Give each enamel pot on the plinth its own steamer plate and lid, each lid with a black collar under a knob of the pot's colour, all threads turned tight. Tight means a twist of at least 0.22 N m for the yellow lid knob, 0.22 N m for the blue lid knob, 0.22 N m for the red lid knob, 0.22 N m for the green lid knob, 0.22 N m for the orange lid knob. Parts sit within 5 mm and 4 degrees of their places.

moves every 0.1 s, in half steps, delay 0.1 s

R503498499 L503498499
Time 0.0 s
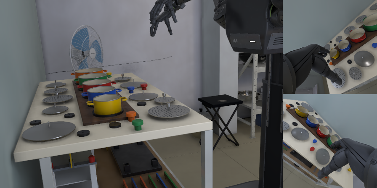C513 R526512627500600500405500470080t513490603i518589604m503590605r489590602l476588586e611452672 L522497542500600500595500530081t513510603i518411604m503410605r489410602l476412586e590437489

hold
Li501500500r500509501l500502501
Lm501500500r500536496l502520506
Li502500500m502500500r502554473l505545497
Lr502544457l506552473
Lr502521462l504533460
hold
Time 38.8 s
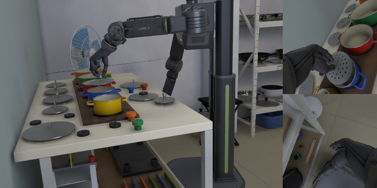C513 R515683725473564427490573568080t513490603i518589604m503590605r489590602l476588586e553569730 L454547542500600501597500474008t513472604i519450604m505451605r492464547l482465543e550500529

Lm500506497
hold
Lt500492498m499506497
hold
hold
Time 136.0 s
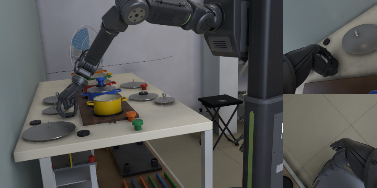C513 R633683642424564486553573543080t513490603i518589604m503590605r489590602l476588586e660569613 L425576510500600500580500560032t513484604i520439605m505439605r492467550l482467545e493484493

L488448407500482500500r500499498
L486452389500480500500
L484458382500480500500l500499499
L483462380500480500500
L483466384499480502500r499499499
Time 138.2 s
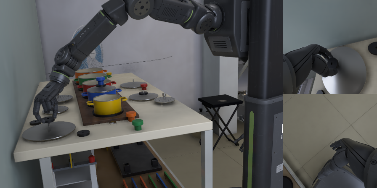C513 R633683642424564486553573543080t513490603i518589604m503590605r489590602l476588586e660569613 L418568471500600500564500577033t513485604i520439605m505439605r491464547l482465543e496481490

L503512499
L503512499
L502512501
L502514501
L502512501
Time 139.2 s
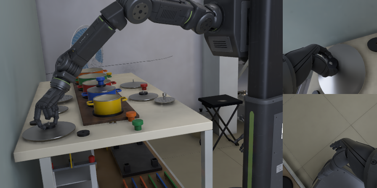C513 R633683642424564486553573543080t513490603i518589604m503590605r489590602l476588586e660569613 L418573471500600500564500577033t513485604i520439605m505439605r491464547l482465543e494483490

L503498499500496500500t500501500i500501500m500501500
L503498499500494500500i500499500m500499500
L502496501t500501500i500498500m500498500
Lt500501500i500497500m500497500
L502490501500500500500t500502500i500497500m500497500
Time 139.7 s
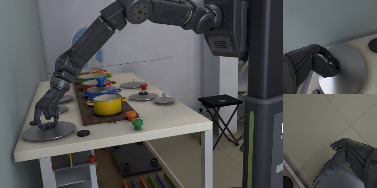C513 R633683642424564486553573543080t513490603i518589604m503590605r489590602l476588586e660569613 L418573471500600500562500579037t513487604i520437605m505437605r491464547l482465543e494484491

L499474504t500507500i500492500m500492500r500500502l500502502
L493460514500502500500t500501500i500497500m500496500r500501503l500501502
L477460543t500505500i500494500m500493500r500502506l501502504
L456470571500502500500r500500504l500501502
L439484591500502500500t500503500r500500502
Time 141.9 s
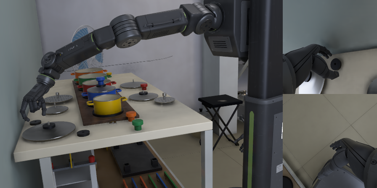C513 R633683642424564486553573543080t513490603i518589604m503590605r489590602l476588586e660569613 L399575496500600500564500577053t513494604i520429605m505428605r492466555l482467550e485505505

L503516499t500496500i500503500m500503500
L504510499t500491500i500509500m500508500
L504506501t500487500i500513500m500512500
Lt500492500i500508500m500509500
L502502501i499501500m500502500
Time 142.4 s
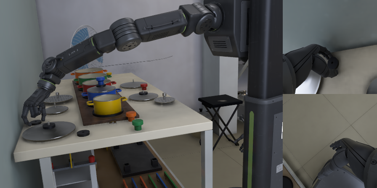C513 R633683642424564486553573543080t513490603i518589604m503590605r489590602l476588586e660569613 L399578496500600500564500577036t513486604i521438605m505436605r492466555l482467550e485507506

Lt501491498i499503499m500500499r500500498l500500498
Lt501487498i499505499m500501499
Lt501489498m500503499r500500497l501500498
Lt501488498i499509499m500506499l501499498
Lr500500498
Lt501487498r500500498l500500498
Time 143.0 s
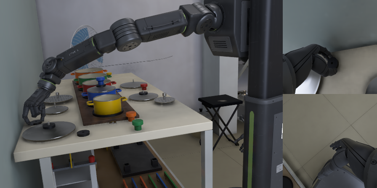C513 R633683642424563486553573543080t513490603i518589604m503590605r489590602l476588586e660569613 L399578496500600500564500577033t513483604i520437605m505438605r492466552l482466547e485507506

Lr500500498l500500498
hold
L504490506500502500500r500500498l500500498
L505472515500506500500
L512452538500512500500t501489498i499508499m500504499r500499498l500499498
L521442573500518500500t501491498i499506499m500503499
L528442603502524501500i499507499
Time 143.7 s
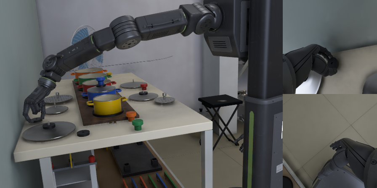C513 R633683642424564486553573543080t513490603i518589604m503590605r489590602l476588586e660569613 L399575498500600500566500575033t512483604i520438605m505438605r492466549l482466544e485504504

L529446623502526501500t501489498m500504499r500499499
L530454625502526501500t501487498i499508499
L529460618500524500500m500505499
L525476598500520500500i499508498
L518498570i499509498
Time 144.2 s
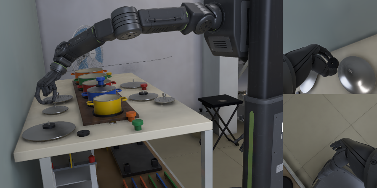C513 R633683642424564486553573543080t513490603i518589604m503590605r489590602l476588586e660569613 L404564522500600500578501563033t512483604i520438606m505438605r492464547l482465543e487497501

L511514540502508501500
L506516519t501491498i499506499m500502499
L504512506
hold
hold
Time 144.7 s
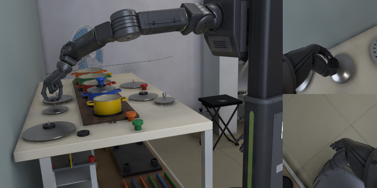C513 R633683642424564486553573543080t513490603i518589604m503590605r489590602l476588586e660569613 L406566531499600500582500558033t512484604i520438605m505438605r492464547l482465543e486499502

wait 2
L501500498
L499504497501500498500
L501508498
L501510498
L503510497
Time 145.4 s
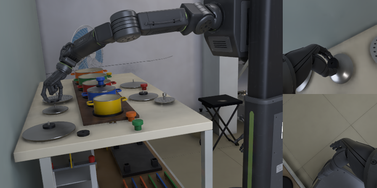C513 R633683642424564486553573543080t513490603i518589604m503590605r489590602l476588586e660569613 L406567531500600501582499558033t512484604i520438605m505438605r492464547l482465543e486500503

L503512499
L503512499
L503512499
L503512499
L503514499
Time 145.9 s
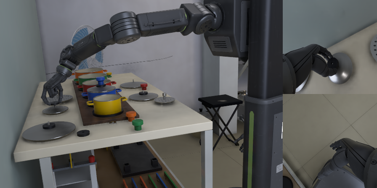C513 R633683642424564486553573543080t513490603i518589604m503590605r489590602l476588586e660569613 L406570531500600500582499558033t512484604i520438605m505438605r492464547l482465543e485501504

L503514499
L503512499
hold
hold
hold
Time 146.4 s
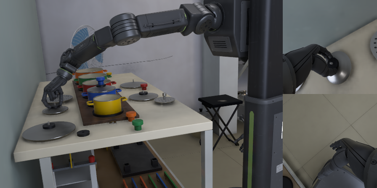C513 R633683642424564486553573543080t513490603i518589604m503590605r489590602l476588586e660569613 L406573530500600500582499558033t512484604i520438605m505438605r492464547l482465543e485502504

L504500501499502502500t501493499i500504499m500502500
L504498501499504502500t500498500i500502500m500501500
Lt500501500i500499500m500499500
L503496499500504500500t500501500m500499500
Lt500502500i500498500m500498500
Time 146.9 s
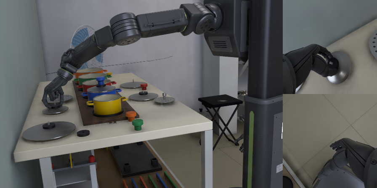C513 R633683642424564486553573543080t513490603i518589604m503590605r489590602l476588586e660569612 L406573531500600500583500556035t512485604i520437605m505438605r492464547l482465543e485502504

L503490499t500502500i500498500m500497500
L501474504500502500500t500506500i500494500m500494500r500500501l500500501
L498456516500506500500t500497500i500503500m500502500r500502508l500502507
L492450548500510500500t501494500i500504500m500503500
L486454582500514500500t501497500i500502500m500501500
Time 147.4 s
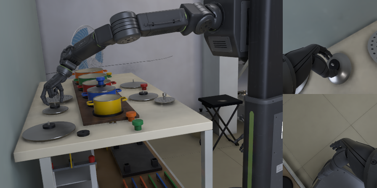C513 R633683642424564486553573543080t513490603i518589604m503590605r489590602l476588586e660569613 L406569532500600500584500554040t512487604i520435606m505435605r492466552l482467546e485501503

L479464609500518500500t500498500i500501500m501500500
L476470623499518502500t500494499i499504499m500503499r499500500
L477474627499518502500t500499500i500502500m500502500e478540594
L477474626499518502500t500498500i500502500
L480478618499518502500t500502500i500499500m500500501
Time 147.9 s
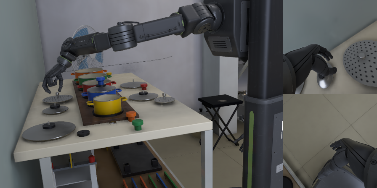C513 R633683642424564486553573543080t513490603i518589604m503590605r489590602l476588586e660569613 L401562555500600500590500544030t513481604i520439605m505438605r491466555l482467550e482509516

L483484604499516502500
L488500576501512503500
L491512550
L496514524
L501512509
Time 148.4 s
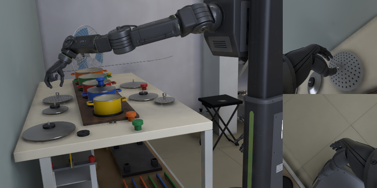C513 R633683642424564486553573543080t513490603i518589604m503590605r489590602l476588586e660569612 L397562573500600500594500535032t513483604i520438605m505438605r491466555l482467550e480513534

L501506503500500500500
hold
hold
hold
hold
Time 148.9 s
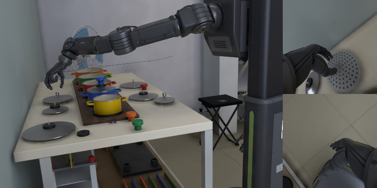C513 R633683642424564486553573543080t513490603i518589604m503590605r489590602l476588586e660569612 L397563574500600500594500535032t513483604i520438605m505438605r491466555l482467550e480514536

L506508496
L506520494
L506528496
L503528497
L503524499
L503516499t500498500i500502500m500503500
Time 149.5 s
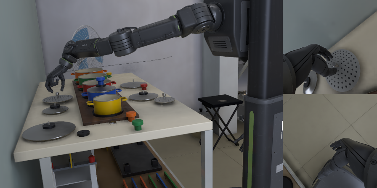C513 R633683642424564486553573543080t513490603i518589604m503590605r489590602l476588586e660569612 L397568573500600500594500535032t513483604i520438605m505438605r491466555l482467550e481516536

L503510499t500496500i500504500m500505500
L503506499i500504500m500505500
Lt500497500i500504500m500505500
Lt500497500i500504500m500505500
Lt500497500i500504500m500505500
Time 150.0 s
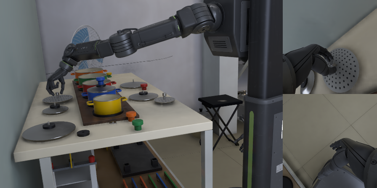C513 R633683642424564486553573543080t513490603i518589604m503590605r489590602l476588586e660569612 L397570573500600500594500535024t513479604i520443605m505443605r491466555l482467550e481516537

Lt500497500i500504500m500505500
Lt500497500i500504500m500505500
Lt500497500i500504500m500504500
Lt500497500i500504500
Lt500496500i500504500
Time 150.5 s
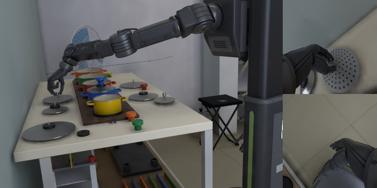C513 R633683642424564486553573543080t513490603i518589604m503590605r489590602l476588586e660569612 L397570573500600500594500535013t513475604i520449605m505451606r491466555l482467550e481516537

Lt500499500i500501500m500502499
Lt500495498i500502499m500504498r501500499l501500499
Lt501490497i499504498m500506497r501500497l501500498
hold
L503486499502502501500t501490497i499505498m500506498l501500498
L504464499502508501500r500500498l500500498
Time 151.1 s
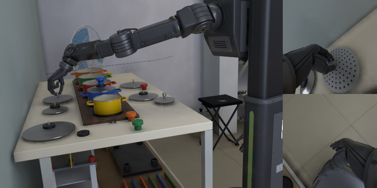C513 R633683642424564486553573543080t513490603i518589604m503590605r489590602l476588586e660569612 L397570573500600500594500535009t513473604i520451605m505452605r492466553l482467548e481516537

L504436499502516501500r500500498
L506408500500524500500t500490497r500500498l500500498
L514394514500532500500t500489496r500500498
L528394535500536500500t501487496i499506498m499506497r500500498l500499498
L545412560500538500500m499507497
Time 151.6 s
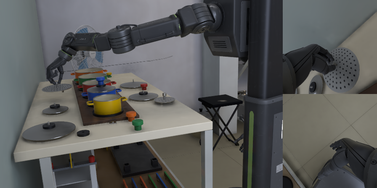C513 R633683642424564486553573543080t513490603i518589604m503590605r489590602l476588586e660569612 L399553575500600500598500518008t513473604i520451605m505453605r492467549l482467545e480510529

L561438581500538500500t501487496r499499498
L571462595500538500500l500499499
L575478600500538500500e500500513
L574484602500538500500e498500523
L576488603501538498500
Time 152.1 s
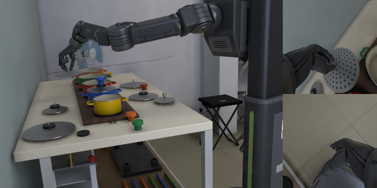C513 R633683642424564486553573543080t513490603i518589604m503590605r489590602l476588586e660569612 L410545592499600500600501493008t513472604i520451605m505453605r491466548l482465543e480509529

L576488605501538498500r500499499
L576490603501538498500
L571492599502536501500
L566494589502532501500
L553502572502526501500
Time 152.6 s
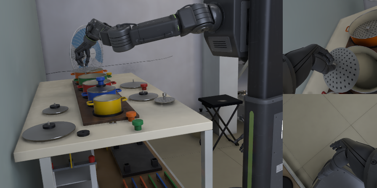C513 R633683642424564486553573543080t513490603i518589604m503590605r489590602l476588586e661569613 L427543616500600500594500465008t513472604i520451605m505453605r491465547l482465543e480511538

L537514547
L522518527500508500500
L511516510
L505510504
hold
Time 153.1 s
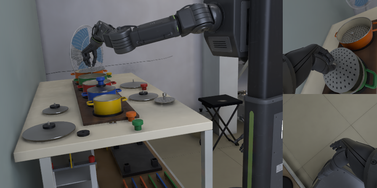C513 R633683642424564486553573543080t513490603i518589604m503590605r489590602l476588586e661569613 L431546622500600500591500458008t513472604i520451605m505453605r491465547l482465543e480513542

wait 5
L501496496
hold
hold
L503498499
hold
hold
L503508497499500502500
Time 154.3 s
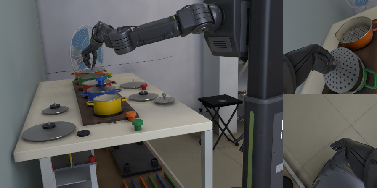C513 R633683642424564486553573543080t513490603i518589604m503590605r489590602l476588586e661569613 L431547622500600500591500458008t513472604i520451605m505453605r491465547l482465543e480513542

L506520496499500504500
L506534496
L503544497499500504500
L503552499
L503558499
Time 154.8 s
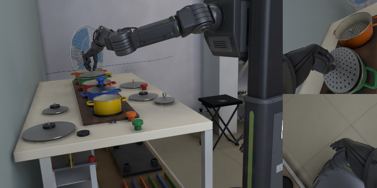C513 R633683642424564486553573543080t513490603i518589604m503590605r489590602l476588586e661569613 L431553621498600499591502458008t513472604i520451605m505453605r491465547l482465543e481515541

L502556501
L503554499t500488496i498507498r500499500e505514504
L503542499
L503532499
L503522499
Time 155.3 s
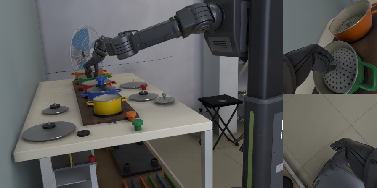C513 R633683642424563486553573543080t513490603i518589604m503590605r489590602l476588586e660569612 L431564622497600499591502458008t513472604i519451605m505453605r492464547l482465543e482519541

L503512499
hold
hold
hold
L503500499500504500500t499490497i499505498m500505498
L503498499500506500500t500497499i500502499m500502499
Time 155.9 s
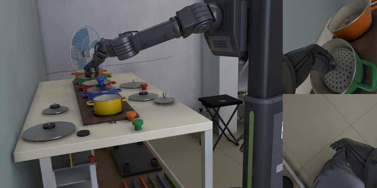C513 R633683642424563486553573543080t513490603i518589604m503590605r489590602l476588586e659569612 L432566622497600499591502458008t513473604i519451605m505453605r492464547l482465543e482520541

Lt500501500i500499500m500499500
L503496499t500501500i500499500
Lt500501500i500498500m500498500
L503490499t500502500i500497500m500497500
L503474499501500498500t500506500i500494500m500492500r500501501l500500501
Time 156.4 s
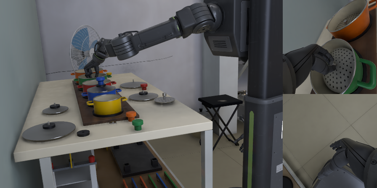C513 R633683642424563486553573543080t513490603i518589604m503590605r489590602l476588586e659569612 L432566622497600499590502456012t513475604i519449605m505452606r492464547l482465543e482519541

L503456499501498498500t500509500i500491500m500488500r500502503l500501503
L501438498501496496500t500506500r500502505
L501430498t499500500i500498500m500497500r500500504l501501504
L501434498t500503500i500496500m500495500r500500503l501501503
L503446499501498498500t500509500i500491500m500491500l501501503
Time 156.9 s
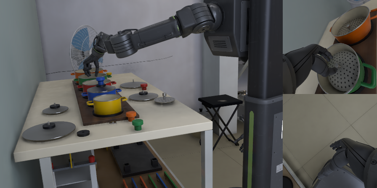C513 R633683642424563486553573543080t513490603i518589604m503590605r489590602l476588586e660569612 L432558622499600500590501457029t513482604i520440605m505440605r492466551l482466546e481517540

L503466499501498498500t500512500i500488500m500488500r500500502
hold
Lr500500502l500500501
hold
hold
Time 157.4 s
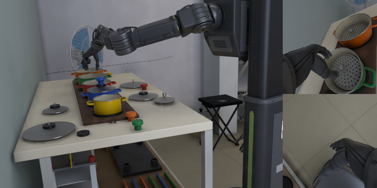C513 R633683642424564486553573543080t513490603i518589604m503590605r489590602l476588586e660569612 L432551622500600500591500458052t513493604i520428605m505428605r492466555l482467550e481514541

hold
B500499502
B501498508
B502495518
B503493528
B505490537
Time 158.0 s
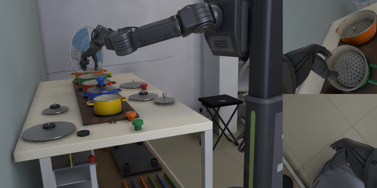C513 R631683644425564483552573545080t513490603i518589604m503590605r489590602l476588586e658569614 L430551616500600500592500462053t513493604i520428605m505428605r492466555l482467550e481514538

B506488545
B506486552
B507485559
B508483566
B509482571
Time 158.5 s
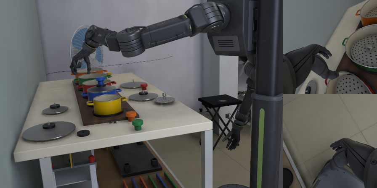C513 R616683653429563469542573554080t513490603i518589604m503590605r489590602l476588586e650569628 L424551587500600500598500480053t513493604i520428605m505428605r492466555l482467550e489514522

B510481575
B510480578
B510479580
B511479581
B511479581
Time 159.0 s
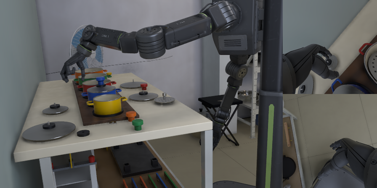C513 R588683661443563448522573564080t513490603i518589604m503590605r489590602l476588586e626569650 L428551538500600500599500513053t512493604i520428605m505428605r492466555l482467550e511514495

B510480579
B510481576
B509481573
B509482568
B508484563
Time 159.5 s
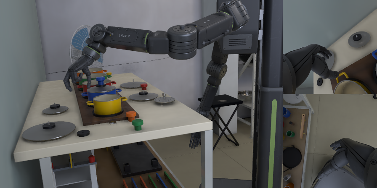C513 R565683661458564435505573568080t513490603i518589604m503590605r489590602l476588586e606569659 L441551501500600500593500538053t512493604i520428605m505428605r492466555l482467550e531514482

B507486556
B506487549
B505489540
B504492532
B502494523
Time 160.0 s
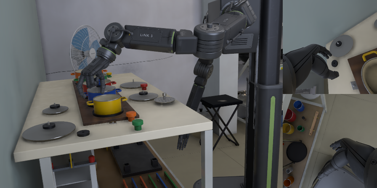C513 R548683658471563428492573568080t513490603i518589604m503590605r489590602l476588586e588569664 L457551477500600500584500554053t512493604i520428605m505428605r492466555l482467550e550514475

B501496514
hold
hold
hold
hold
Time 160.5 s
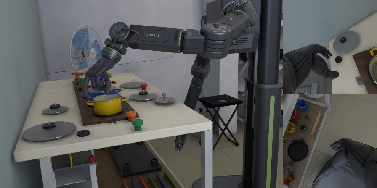C513 R545683657474564427490573568080t513490603i518589604m503590605r489590602l476588586e584569664 L460551473500600500582500557053t512493604i520428605m505428605r492466555l482467550e555514474

hold
L492502493500496500500
L479510482500492500500
L461536467500484500500
L449560457500478500500
L448574456500476500500
